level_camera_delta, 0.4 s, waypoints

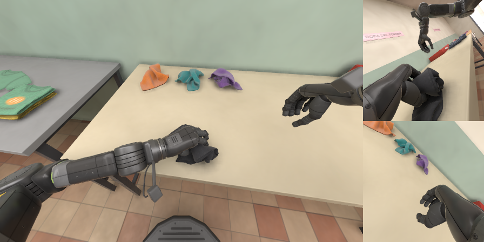R 324 260 240, 0 100 0, 1 0 100, 25, tips 15 27 124, 21 67 125, 4 67 125, -13 68 121, -28 69 110. L 69 364 206, 63 72 28, -66 69 -30, 16, tips 15 -29 124, 21 -57 126, 4 -62 125, -13 -55 122, -28 -56 109. Base. Head 0 34. Camera 397, 0 75 66, 100 0 0

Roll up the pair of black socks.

R500500500t500499501i500501500m500500500l500500500 L492497497500500500520t500508501i500484500m500489500r501484500l501485500 B500500500 E500500
